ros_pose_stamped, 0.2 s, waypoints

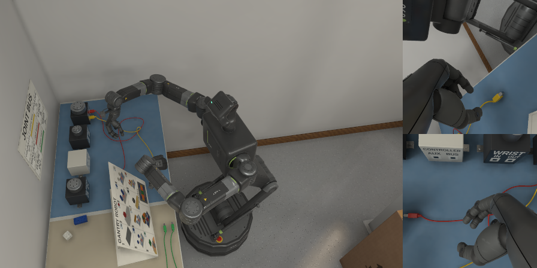R 495 -335 168, -25 57 -79, 63 -53 -58, 32, tips 15 23 124, 24 70 125, 6 70 125, -10 41 66, -21 39 60. L 382 -67 144, 15 -51 -85, 98 -6 21, 16, tips 15 -25 125, 15 -68 126, 7 -44 74, -10 -40 66, -21 -39 60. Base. Camera 606 848 1652, -28 -54 -79, -90 43 3
right_pose: {position: {x: 0.4952, y: -0.3349, z: 0.1681}, orientation: {x: -0.873, y: -0.361, z: 0.006, w: 0.327}}
right_gripper: {position: 0.0319}
right_thumb: {thumb_x: 0.0151, thumb_y: 0.0232, thumb_z: 0.1240}
right_index: {index_x: 0.0242, index_y: 0.0701, index_z: 0.1255}
right_middle: {middle_x: 0.0065, middle_y: 0.0701, middle_z: 0.1252}
right_ring: {ring_x: -0.0100, ring_y: 0.0406, ring_z: 0.0661}
right_little: {little_x: -0.0212, little_y: 0.0389, little_z: 0.0599}
left_pose: {position: {x: 0.3820, y: -0.0672, z: 0.1440}, orientation: {x: 0.718, y: 0.638, z: -0.117, w: 0.252}}
left_gripper: {position: 0.0156}
left_thumb: {thumb_x: 0.0151, thumb_y: -0.0253, thumb_z: 0.1249}
left_index: {index_x: 0.0151, index_y: -0.0681, index_z: 0.1258}
left_middle: {middle_x: 0.0065, middle_y: -0.0436, middle_z: 0.0740}
left_ring: {ring_x: -0.0097, ring_y: -0.0398, ring_z: 0.0658}
left_little: {little_x: -0.0215, little_y: -0.0394, little_z: 0.0596}
base: {forward: 0.0000, left: 0.0000, turn_left: 0.000}

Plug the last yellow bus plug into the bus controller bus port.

right_pose: {position: {x: 0.4925, y: -0.3040, z: 0.1762}, orientation: {x: -0.833, y: -0.425, z: 0.043, w: 0.351}}
right_gripper: {position: 0.0322}
right_thumb: {thumb_x: 0.0151, thumb_y: 0.0233, thumb_z: 0.1240}
right_middle: {middle_x: 0.0061, middle_y: 0.0704, middle_z: 0.1252}
right_ring: {ring_x: -0.0100, ring_y: 0.0406, ring_z: 0.0658}
right_little: {little_x: -0.0209, little_y: 0.0393, little_z: 0.0594}
left_pose: {position: {x: 0.3859, y: -0.0665, z: 0.1428}, orientation: {x: 0.715, y: 0.645, z: -0.137, w: 0.232}}
left_gripper: {position: 0.0155}
left_thumb: {thumb_x: 0.0149, thumb_y: -0.0253, thumb_z: 0.1249}
left_index: {index_x: 0.0150, index_y: -0.0678, index_z: 0.1258}
left_middle: {middle_x: 0.0065, middle_y: -0.0438, middle_z: 0.0736}
left_little: {little_x: -0.0211, little_y: -0.0395, little_z: 0.0590}
